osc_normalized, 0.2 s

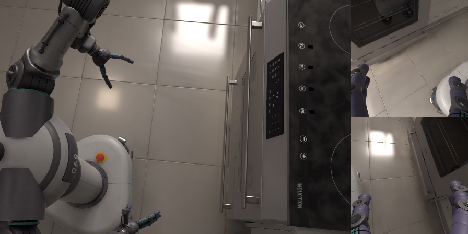R 262 -117 593, 46 59 -67, 89 -26 39, 83, tips 0 -50 96, 8 49 97, -8 49 97. L 197 291 658, 63 -40 -67, -63 -76 -14, 83, tips 0 50 96, 8 -49 97, -8 -49 97. Camera 356 -143 1595, 1 29 -96, 100 -3 0

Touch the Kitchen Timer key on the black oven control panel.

[0.000, 0.000, -0.023, 0.000, 0.000, 0.000, -1.00, 0.000, 0.000, 0.000, 0.000, 0.000, 0.000, 0.000, 0.000, 0.000, 0.002, -0.001, -0.024, 0.000, 0.000, 0.000, -1.00, 0.000, 0.000, 0.000, 0.000, 0.000, 0.000, 0.000, 0.000, 0.000]
